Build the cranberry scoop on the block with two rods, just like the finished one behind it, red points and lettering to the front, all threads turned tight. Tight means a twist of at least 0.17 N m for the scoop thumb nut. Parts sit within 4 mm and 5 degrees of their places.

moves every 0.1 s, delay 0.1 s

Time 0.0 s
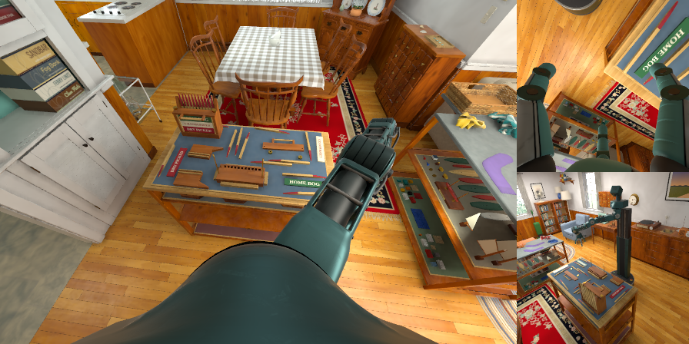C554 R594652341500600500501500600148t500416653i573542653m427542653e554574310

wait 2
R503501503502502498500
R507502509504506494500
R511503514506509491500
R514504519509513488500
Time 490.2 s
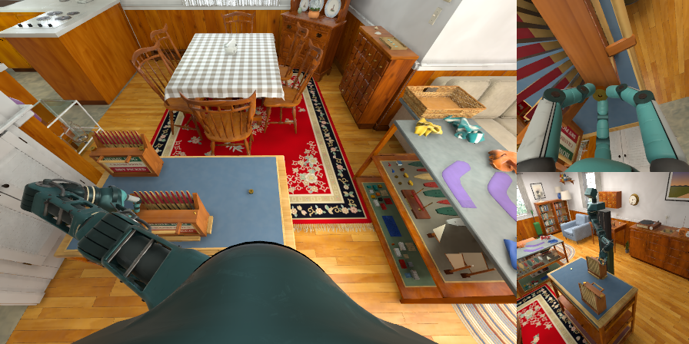C554 R382658318500600507418503443019t500478652i513507651m486508652e428596277

Ri496498498m510490493
Rt499509496i496499498m510490493
Rt499509496i496499498m510490493
Rt499509496i497499499m510490494
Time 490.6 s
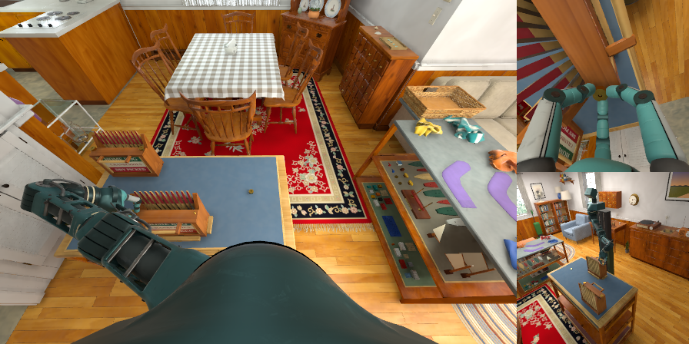C554 R382658318500600507418503443019t500478652i513507651m486508652e428596277

Ri497499499m510490494
Rt500506498i498499499m506493496
Rt500501499i499500499m502498499
Rt500499500i501500500m499500500
Rt500498500i501501500m499500500
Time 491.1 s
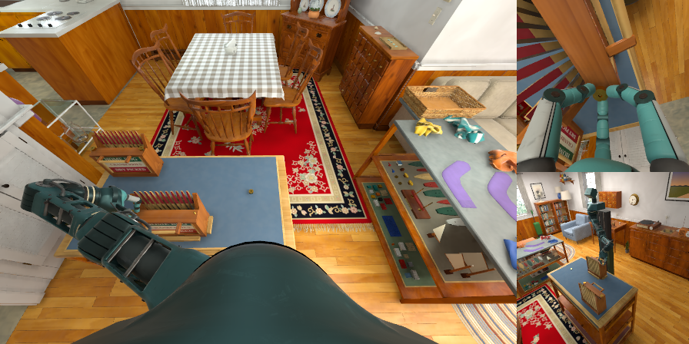C554 R382658318500600507418504443021t500477652i513508651m484509653e428596277

Rt500498500i502501500m499500499
hold
R500501501499495500500t500501500
R499501501499480499500t500503500m503499499
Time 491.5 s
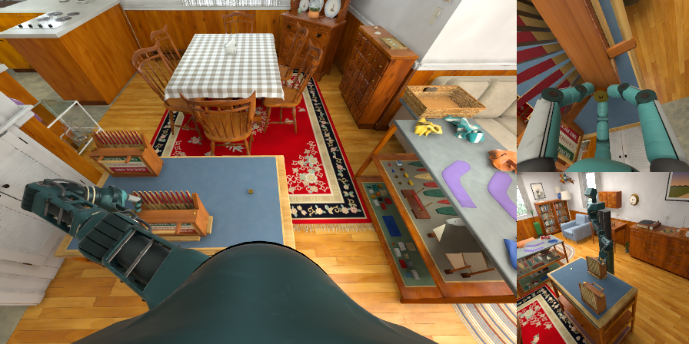C554 R382658318500600506419504441025t500476652i515509651m482510653e428597277

R499500500500466498500
R500500499500456498500
R501500500500452498500
R501500500501455497500
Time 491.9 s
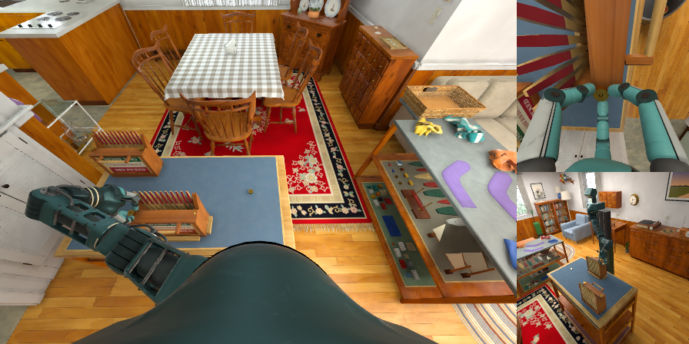C554 R382658318499600505467505406023t500478652i516509651m484509652e436613273

R500500500501464498500t500499500i499500501
R500500500500480499500i498499501
Ri498499501
Rt500506498i494497497m508495496
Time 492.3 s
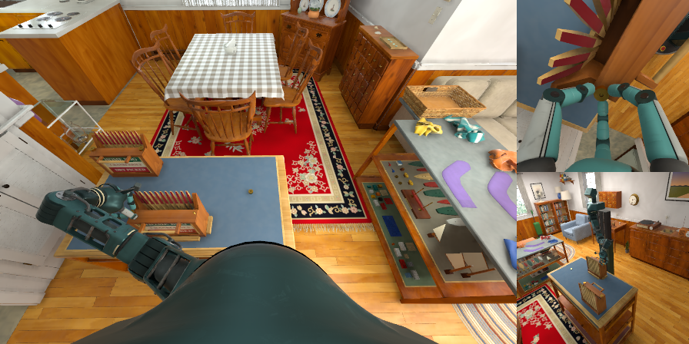C554 R382658318500600506500506400023t500477652i515509652m484509652e440619271

Rt500515493i484491489m519489489
Rt500521490i477486483m525485483
R500500500500502500500t500515493i483490489m518490489
R500499500500508500500i484491490
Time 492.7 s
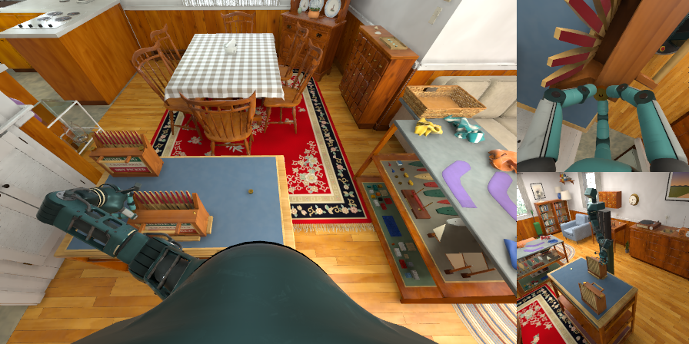C554 R382658318500600506499506400017t500480651i513507651m487507651e440619271

R500500501500515501500
R500500501500523502500t500516492i482490488m519489487
R500500500500529502500t500519491i479488486m522487485
R501501501500533502500t500521490i477487484m524486483
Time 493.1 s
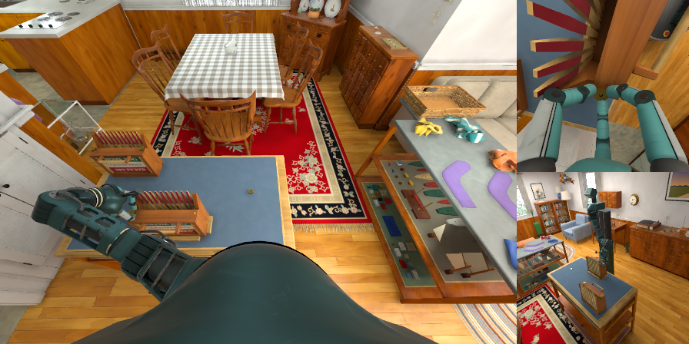C554 R382659318499600506468505405017t500479651i513507650m487507651e436614272

R501500501500535502500t500521489m525486482
R501500500500534501500
R502500500499530501500
R502499500499524501500
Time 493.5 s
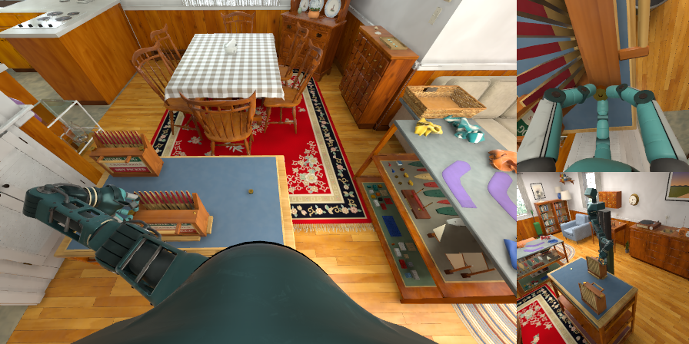C554 R382659318500600506428504431017t500479651i512507650m487507651e430601275

R503499500500517501500
R503499500500509501500
hold
hold
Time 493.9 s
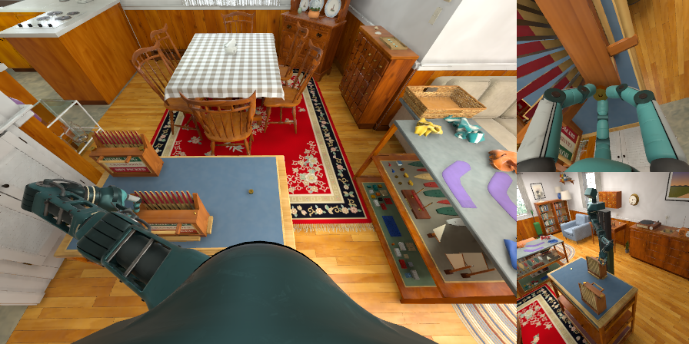C554 R382659318500600507418504442017t500479651i512507650m487507651e428596277

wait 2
Rt500515493i485491491m517490489
Rt500504499i496498498m504497498
Rt500499500i501500500m499500500
Rt500499500i501501500m499500500
Rt500499499
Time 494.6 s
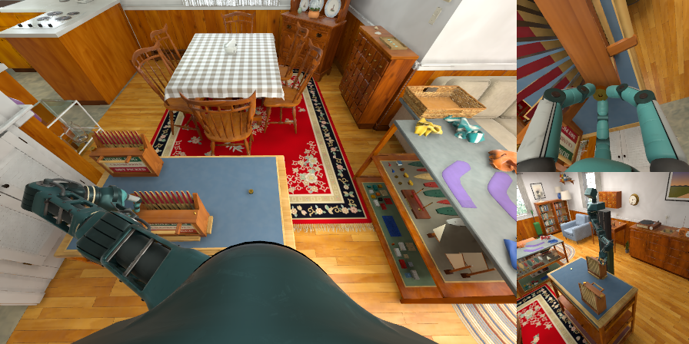C554 R382658318500600506418504443021t500477652i514508651m485509652e428596277

hold
R500501500499496500500
R500501500499482499500m503499498
R501500500500470498500
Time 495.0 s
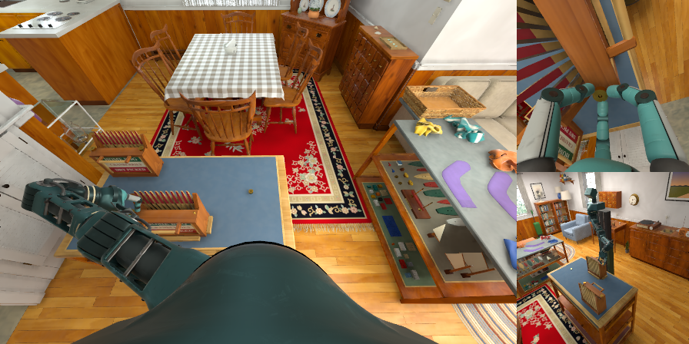C554 R382658318500600506421503439022t500477651i514508650m484509652e429599276

R501500499501466498500
R501499499501470498500t500501501i503502502m498501501
R501499500500482499500t500498501
Rt500507497i491495495m510494495
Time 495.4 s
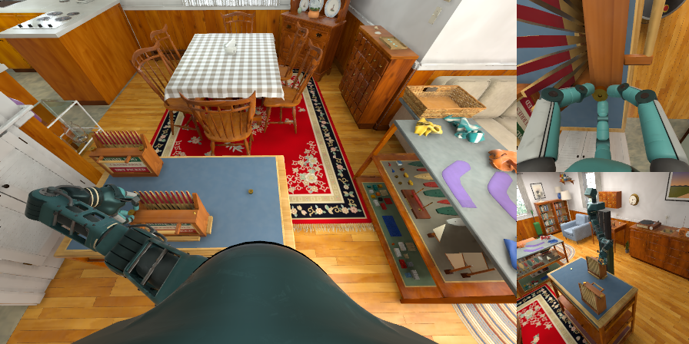C554 R382658318500600506456506411024t500477652i515509651m483510652e434611273

Rt500516492i479488487m521488487
R500501500500503500500t500515494i482489489m519489489
R500501500500510501500t500512495i486492492m516491491
R500501500500517501500t500513495i485491491m518490490
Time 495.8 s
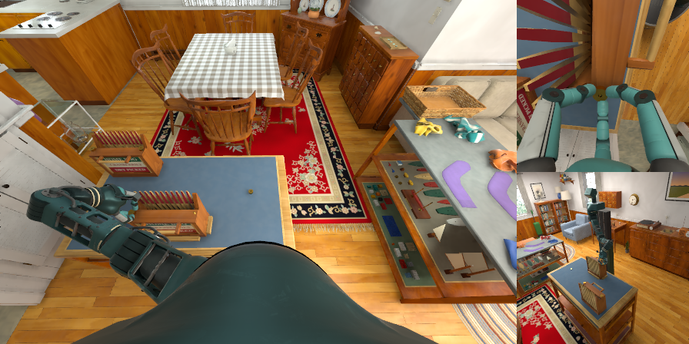C554 R382658318500600506455505411018t500479651i512507650m486508651e434610273

R500501500500525502500
R500501500500529502500t500515493i483490489m519489488
R501501501500526501500t500518491i482489488m521488486
R502501500499519501500t500521489i480488486m521487485
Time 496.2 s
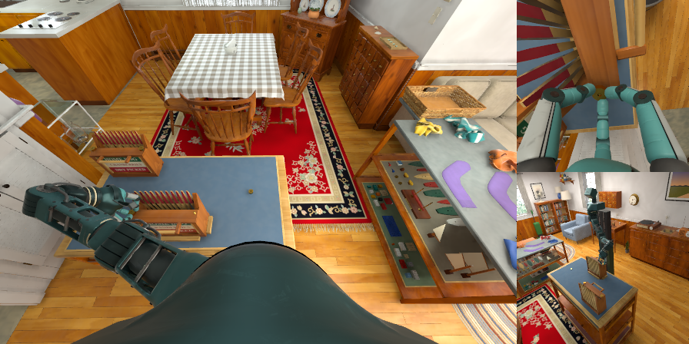C554 R381658318499600507426504433014t500478651i510506649m489506649e428599276

R503503500499510500500t500515494i486491492m516490490
Rt500512495i484491490m518490488
Rt500513494i483490488m519489487
Ri482490487m520488486
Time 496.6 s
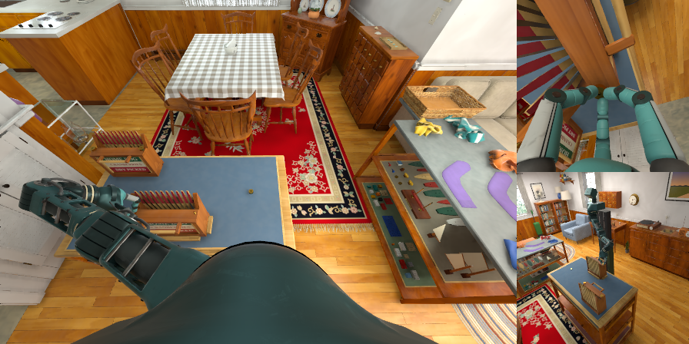C554 R381657318500600507418503442010t500483649i509505649m489506650e427595277

Ri483490487m519489486
Rt500508497i491495494m512493492
Rt500499501i504502501m499501500
Rt500494503i511506503m491505502
Rt500493503i512507504m490506502
Rt500491504i512507504m490506503
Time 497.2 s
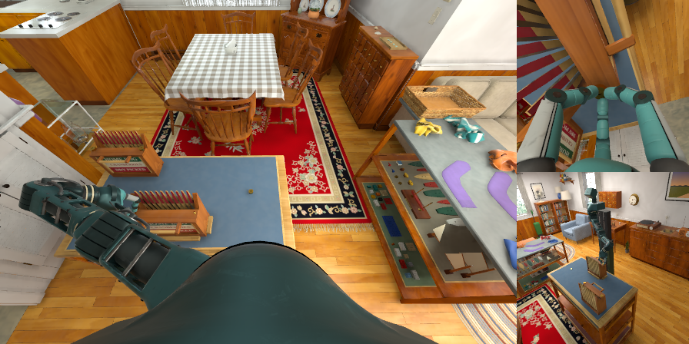C554 R381657318500600507418504443017t500484649i514508650m485509651e427595277

R502504500499495500500t500489505i504503502m496502502
R502504501499481499500t500488505
R502505502499466498500t500487506i499499500m501499500
R501505502500455497500t500490504
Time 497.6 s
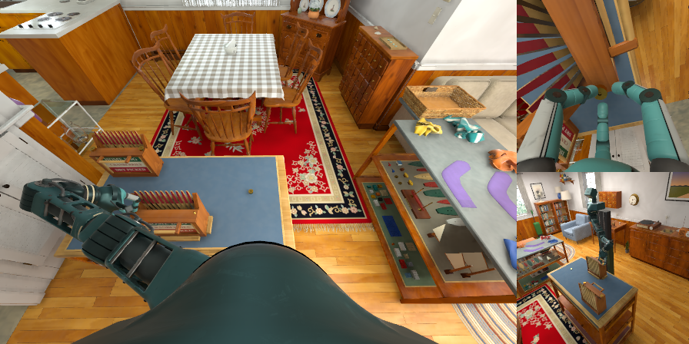C554 R382658318500600506430504429033t500475653i521512653m479512653e431605276

R500500501501452497500t500501499
R501499499501456497500t500505498
R501499499500464498500t500511498i496498500m504498500
R501500500500480499500t500508499i495497500m505497500
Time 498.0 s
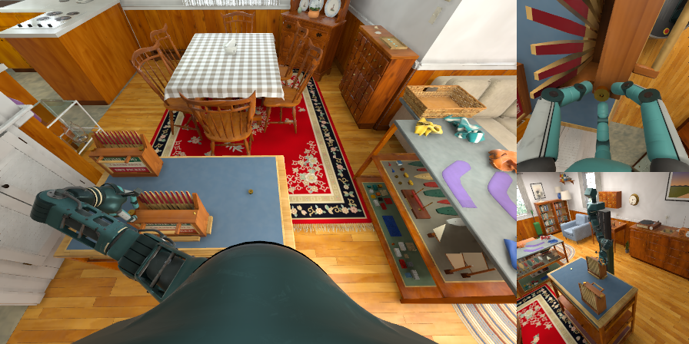C554 R382658318500600506489506401032t500475653i520512653m480512653e439618271

Rt500507499i495497499
Rt500501499i494497499m505497499
Ri495497499m505497499
Rt500503499i498499499m503498499
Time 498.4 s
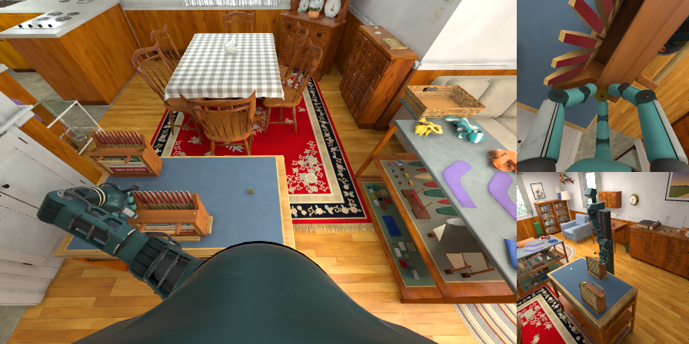C554 R382658318500600506500506400021t500480653i515509653m484509653e440619271

Rt500513495i488493493m513492493
R500500500t500522489i478487485m523487485
R500500500500502500500t500526486i473484481m528484480
R500500500500508501500i474485481m527484480
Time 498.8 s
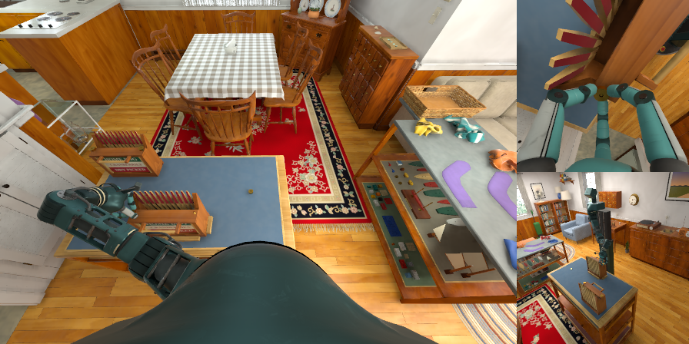C554 R382658318500600506499506400017t500481652i513508652m486508652e440619271

R500500500500515501500m526484481
R500500500500522501500i475485482
R500500500500529502500m526484481
R501500500500534502500
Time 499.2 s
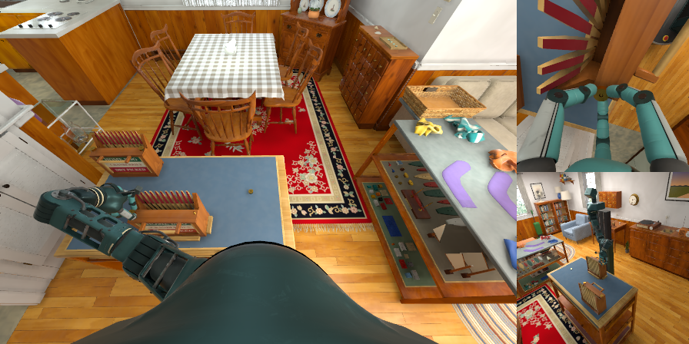C554 R382659318500600506474506404017t500480653i513507651m487508652e436614272

R501500500500535502500i476484482m525484481
R502500499499534502500i474483481m525484482
R501500498499531502500t500523487i472482480m525484482
R499500499500525501500i475484482m528483480
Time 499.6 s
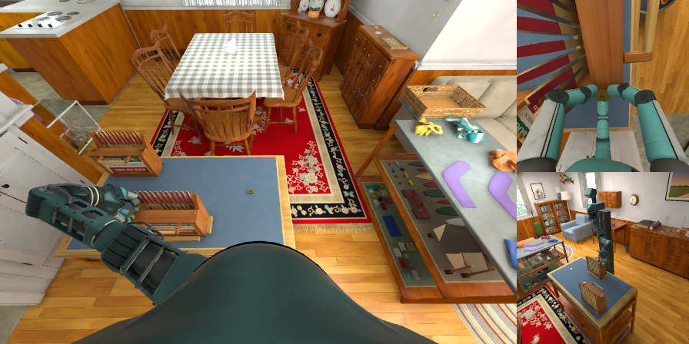C554 R382658318499600506432504427017t500483652i513508651m484509652e430602276

R499500500500517501500i476484482m528482479
R501500500500509500500i477485483m527483480
Ri478485484m526483481
Ri478485484m526483481
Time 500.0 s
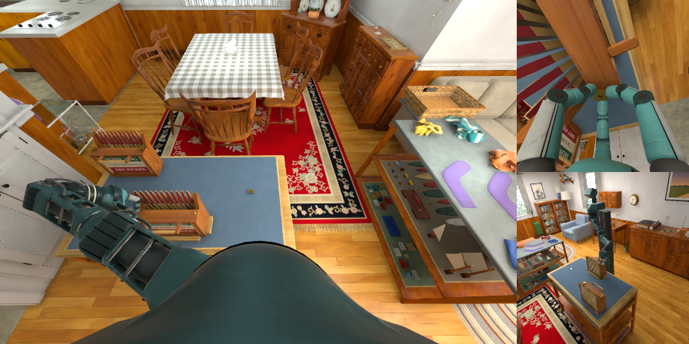C554 R382658318500600506418504442017t500480652i512507651m486508652e428595277

Ri478485484m526483481
Rt500517492i485490490m518488489
Rt500504498i496497498m504497498
Rt500499500i501500500m499500500
R502500500t500499500i501501500
Rt500499500i502501500m499500500
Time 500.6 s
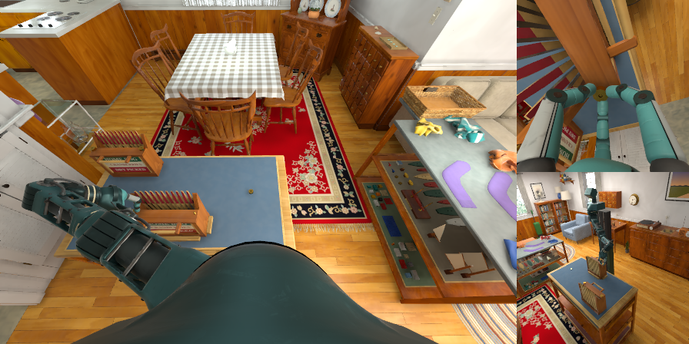C554 R382658318500600506418504443020t500478653i513508651m484509653e428595277

Rt500498500i502501500m499500499
Rt500497500i502501500m499501499
Rt500499500
hold
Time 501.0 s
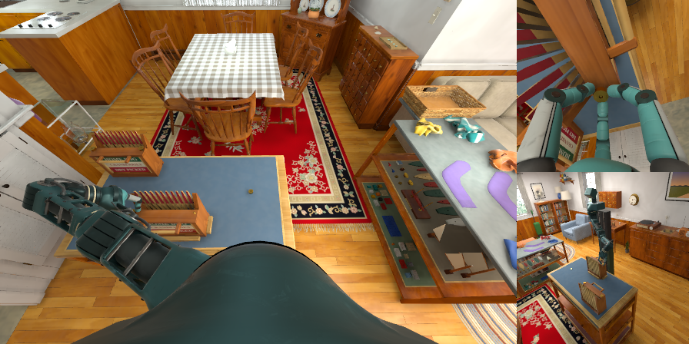C554 R382659318500600506418504443026t500476653i515509651m482511652e427595277

hold
R500500500500496500500
R499500500500483499500
R500500500500471499500
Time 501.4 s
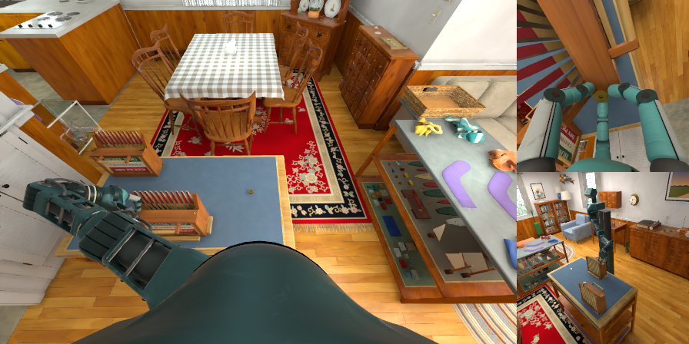C554 R382659318500600506425504434025t500476653i516509651m482511652e429599276

R501499499500466498500i502501500m499501500
R501499500500469498500t500505500i499500502m502499501
R501499500500482499500t500506500m503498501
Rt500501499i498499501
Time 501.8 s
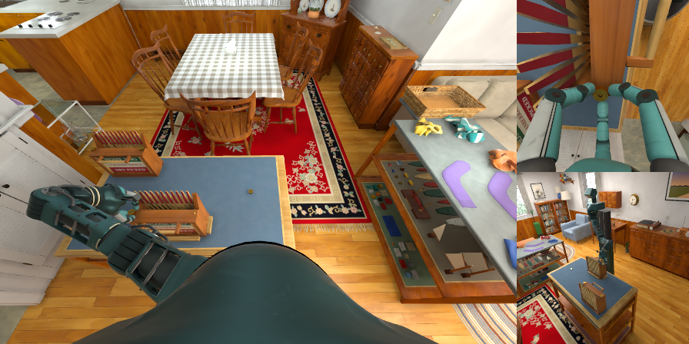C554 R382658319500600506457505410024t500479653i516509653m482510653e434611273

Ri495497500m501500500
R499501500i495497500
Ri495497500
Rt500507497i492495495m510494495
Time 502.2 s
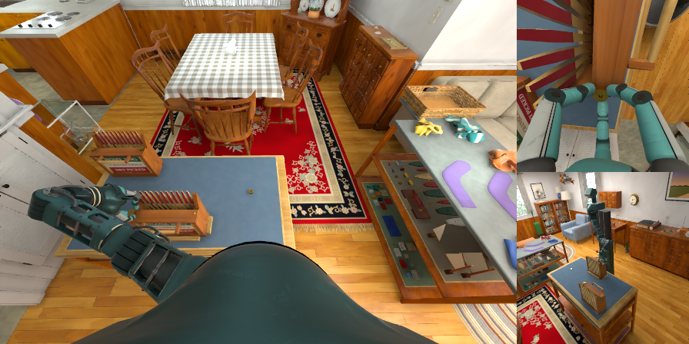C554 R382658318500600506457505410022t500477652i513508654m483510653e434611273

Rt500517493i482489487m521488488
Rt500521490i477487482m526485483
Rt500517492i480488486m522487487
R499499500501502500500t500519491i478487485m524486485
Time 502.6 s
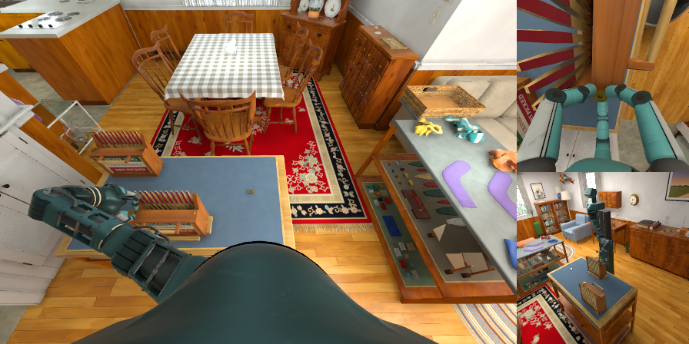C554 R382658318500600505457505410018t500479652i511506652m484509652e434612273

R499500501500509501500t500521489i476486482m527484482
R499500501500518501500t500523488i475485481m528483480
R499500501500525502500m528483480
R499500501500528502500t500521489m529483480
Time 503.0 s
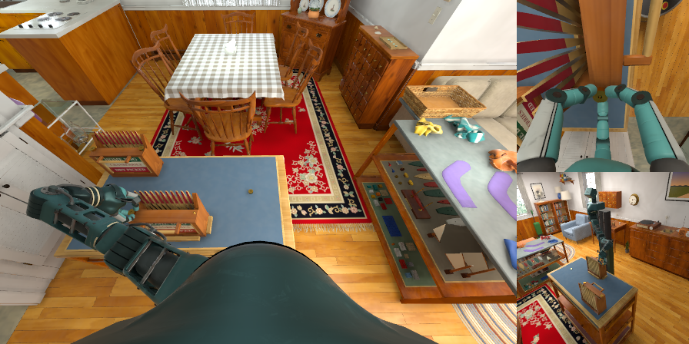C554 R382659318500600506438504422017t500481651i511506652m484509652e431606275

R499499501500526501500i474485480m528483480
R500499501500520501500
R502499501500511500500i475486481m526484481
Rt500523488i476486482m525484482
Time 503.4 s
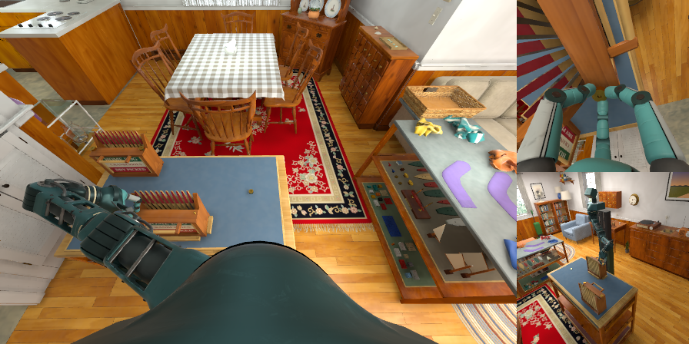C554 R382659318500600506419503442016t500479652i510506651m486508651e428596277

R503499501500502500500m525484482
Rm525484482
Ri476485482m525484482
Rt500516493i484490490m517489490
Rt500504499i496497498m504497498
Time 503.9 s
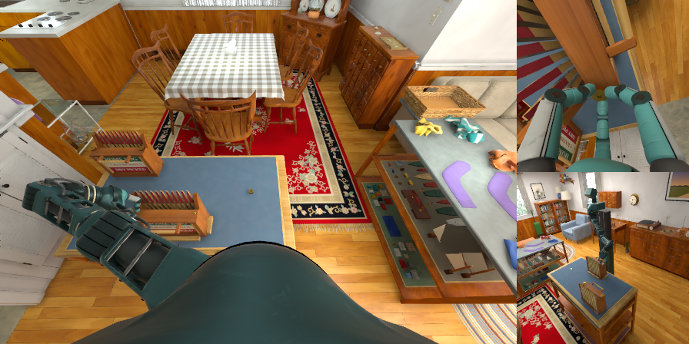C554 R382658318500600506418503442017t500478652i511506652m486508652e428595278

Rt500499500i501500500m499500500
Rt500499500
Rt500498499i501501499m499500499
Rt500498499i501501499m499500499
Rt500498500
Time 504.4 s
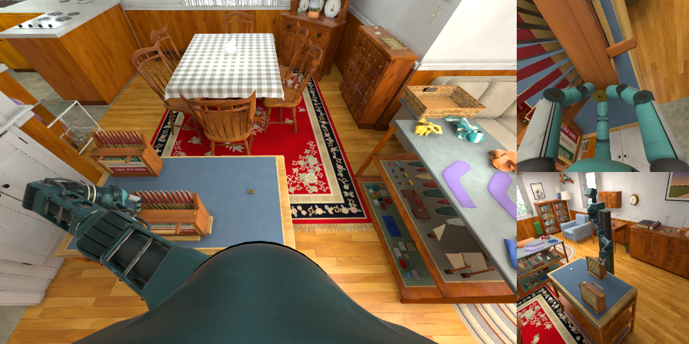C554 R382658318500600506418503443023t500476652i513508651m483510652e427595278

Rt500501500
R500500500500496500500t500502500
R500500500500482499500
R500500500500470498500m501499499
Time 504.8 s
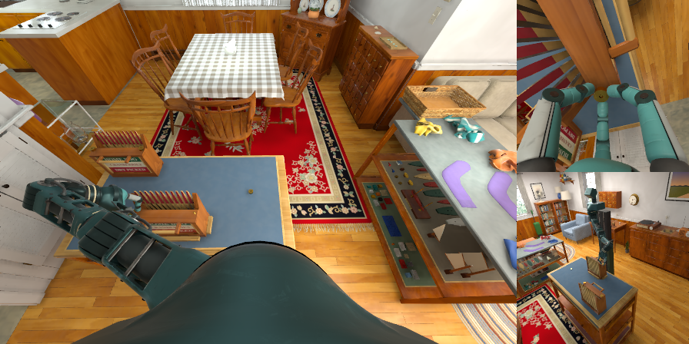C554 R382658318500600506425504434023t500477652i514508651m482510652e429600276

R501500499500466498500t500501500
R501499500500470498500t500502501i502501501m502499501
R501500500500483499500t500499500
R500500500t500504498i496498498m505497498
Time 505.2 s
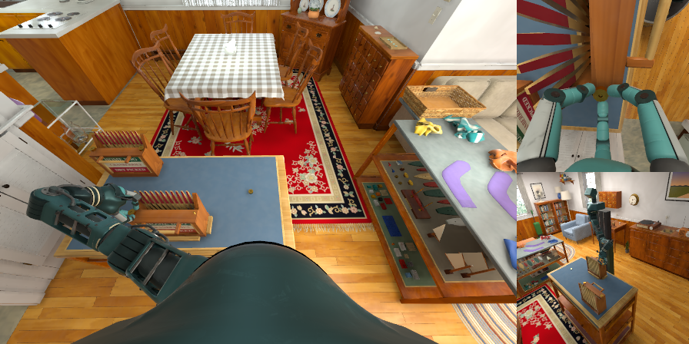C554 R382658318500600506457505410024t500478653i515509652m483510653e434611273

R500500500500499500500t500509496i488493494m512493493
R500500500500502500500t500510496i488493494
R500500500500510501500t500511495i488493493m513492492
R500500500500518501500t500513495i486492492m516491491
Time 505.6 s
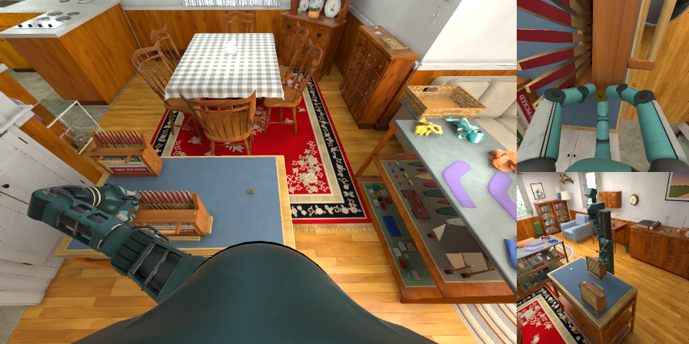C554 R382658318500600506452505412019t500479651i512507650m484509651e434610273

R500501500500525502500t500514494i484491491m518489489
R500500500500528502500t500515493i482490489m520488487
R500500501500525501500t500517491i480489486m523487484
R500499501500519501500t500520489i478488484m525485482
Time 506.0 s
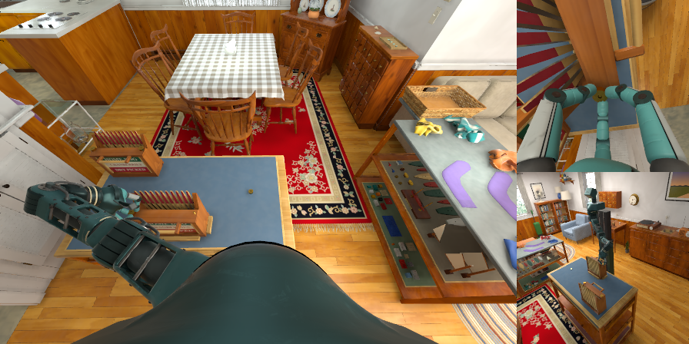C554 R382659318500600506424504436017t500479651i511506650m486508650e429599277

R502499500500511501500i478488485m524486483
Rm523487484
Rt500521489
hold
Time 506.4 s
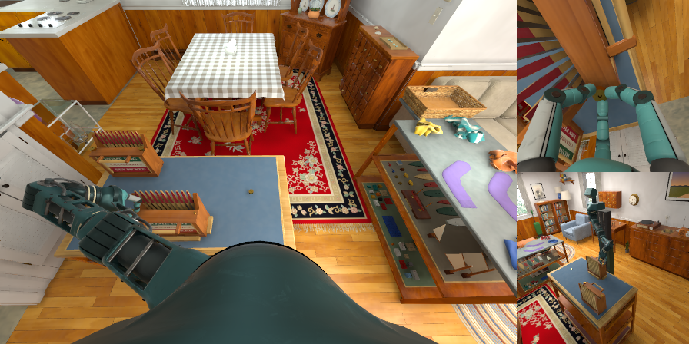C554 R382658318499600506418503443016t500479651i511506650m486508650e428596277

Rt500514493i486492491m515491491
Rt500503498i496498498m504498498
Rt500499500i501500500m499500500
Rt500499500i501501500
R502500501t500498500i501501500m499500500
Rt500499500
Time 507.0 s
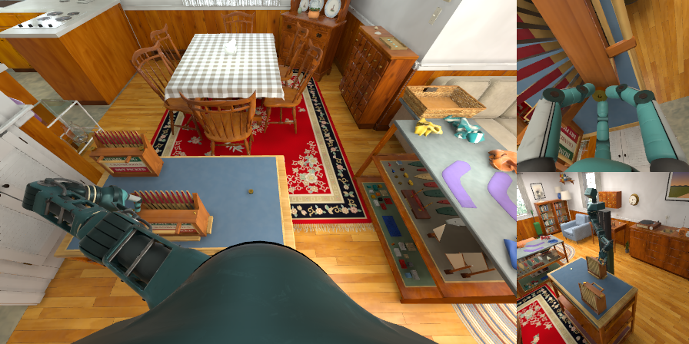C554 R382658318499600506418503443021t500477652i513507650m484510651e428596278

R501500501500499499500
R500500500500495499500t500501500m501499499
R500499500499492500500t500502500
R500499500499491500500i500500499m502499499
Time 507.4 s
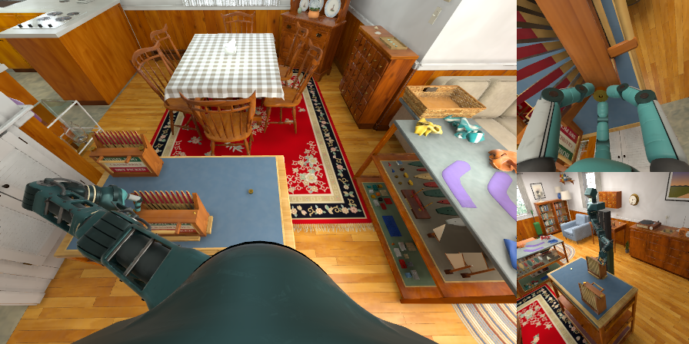C554 R382658318500600506420504440023t500477652i514508650m483510651e428598277

R500497500500491500500m502499499
R500496500501490499500
R501496500500489499500
R500495500500489499500t500499500i504502501m498501501
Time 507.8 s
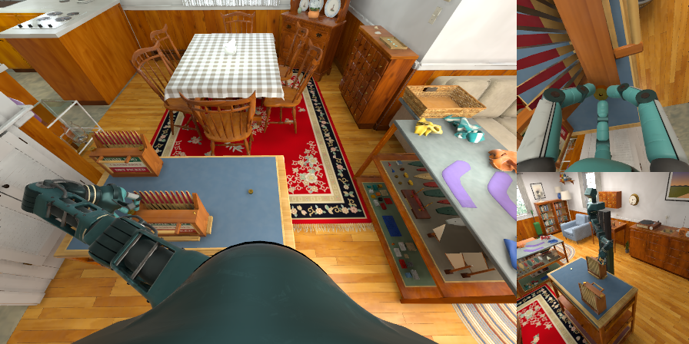C554 R382657318500600506430504429020t500478652i514508650m485509650e430603275

R500494500500488500500i506503502m496502502
R500493499500487500500t500498500i506503502m495503502
R501493500500485499500t500498501
R501492500499484499500i503501501
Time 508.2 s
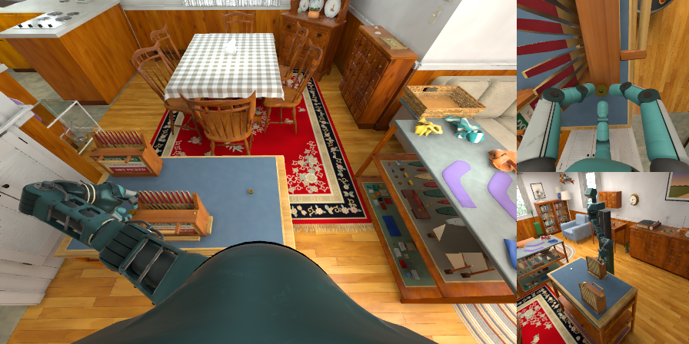C554 R382654318499600505445504417028t500477652i519511651m481511652e432608274

R499489501499484500500t500497501i503502501m497502501
R494481503499487503500t500498500
R490474507498495507500
R487470514497509513500
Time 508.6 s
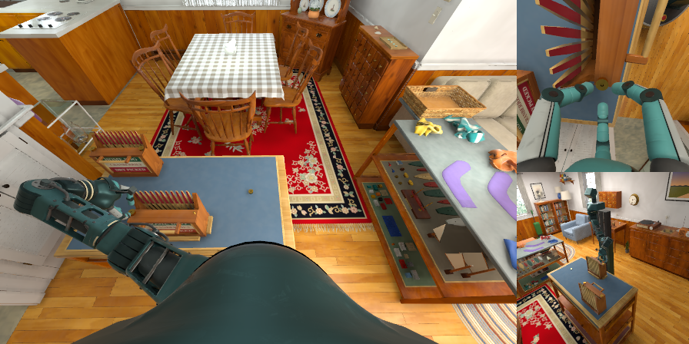C554 R380648319496600504463502407035t500474653i522513652m478513652e433608275

R487471522497522516500
R494479530497527517500
R501489536496528517500
R509497540495528516500
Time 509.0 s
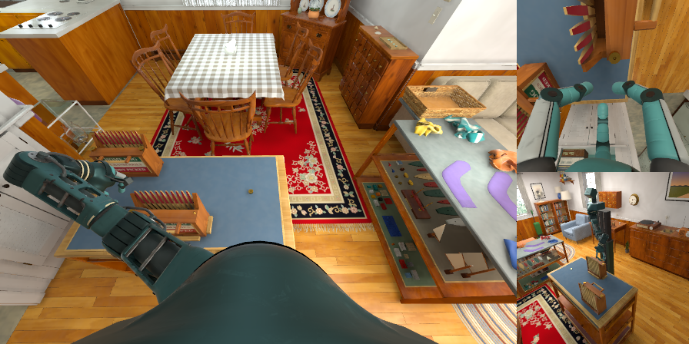C554 R376637330474596504438486423035t500474652i522513652m478513653e434602284

R514502542496528516500
R518507543496528515500
R520510543495528515500
R523512542495529515500
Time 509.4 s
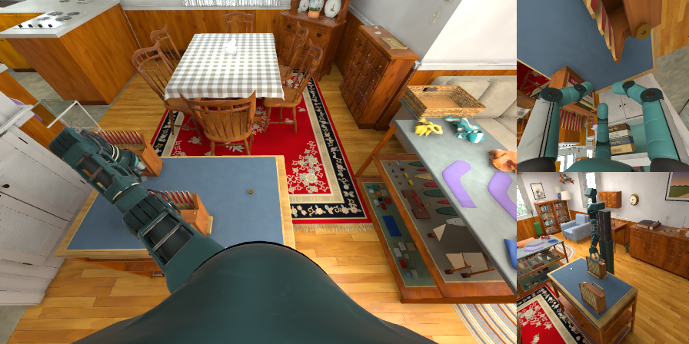C554 R381639348455589513417465456035t500474652i522513652m478513653e442602294

R524513540496529515500
R525515537496528515500
R526515535497528515500
R526516531497529514500
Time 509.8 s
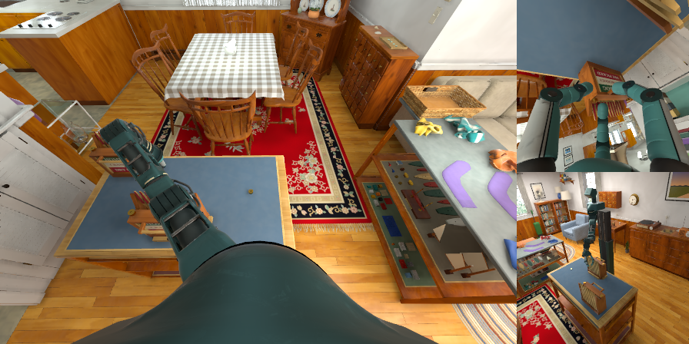C554 R391645366445578529417444496035t500474652i522513652m478513653e452607301

R525516527497530514500
R525517521497529514500
R522516516497525512500
R512509508498515507500
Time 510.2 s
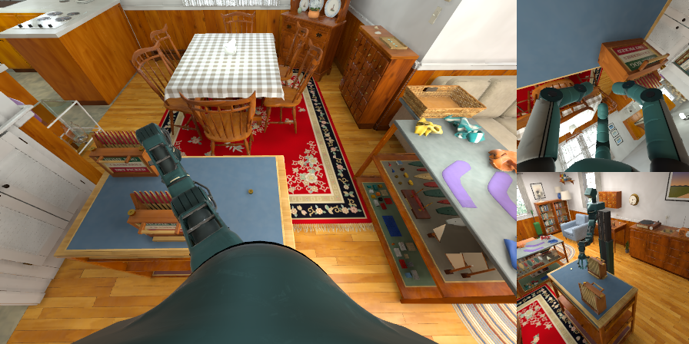C554 R402652377447569549437429531035t500474652i522513652m478513653e460614301

hold
hold
hold
hold
